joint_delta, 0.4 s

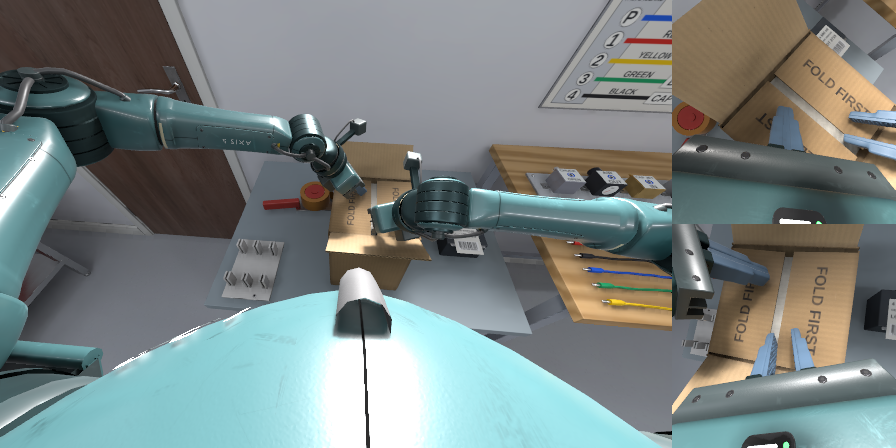R joints 70 40 -88 126 -141 77 70, 436 -70 278, 54 21 -82, 34 -94 -1, 21. L joints 91 25 -108 94 -99 38 11, 523 -19 277, 29 -50 -81, -88 -47 -3, 0. Torso joints 482. Base. Head 5 52. Camera 103 6 683, 61 5 -79, 8 -100 0

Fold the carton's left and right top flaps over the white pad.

R481399506466465625635523 L507500521476577529404542 B500500500 E500500
